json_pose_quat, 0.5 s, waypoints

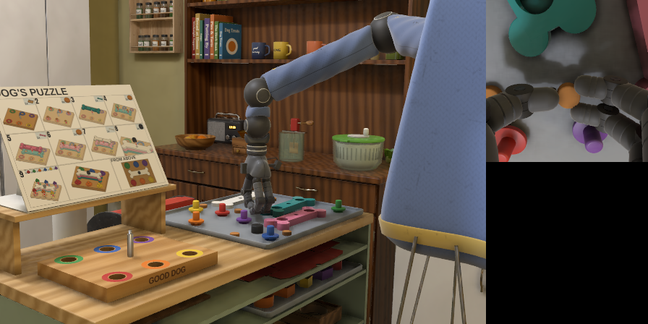R 777 -349 905, 1 0 -100, -87 49 0, 12, tips 0 -19 158, 15 16 160, -15 15 160. Base. Camera -244 1116 1338, 58 -80 -15, -81 -59 1
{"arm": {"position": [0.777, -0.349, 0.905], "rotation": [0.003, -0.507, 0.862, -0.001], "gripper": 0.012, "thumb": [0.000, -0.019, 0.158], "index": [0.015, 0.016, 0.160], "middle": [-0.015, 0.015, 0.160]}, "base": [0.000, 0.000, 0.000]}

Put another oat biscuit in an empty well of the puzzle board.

{"arm": {"position": [0.760, -0.275, 0.955], "rotation": [0.002, -0.503, 0.864, -0.001], "gripper": 0.000, "thumb": [0.000, -0.016, 0.157], "index": [0.015, 0.012, 0.159], "middle": [-0.015, 0.011, 0.159]}, "base": [0.000, 0.000, -0.001]}
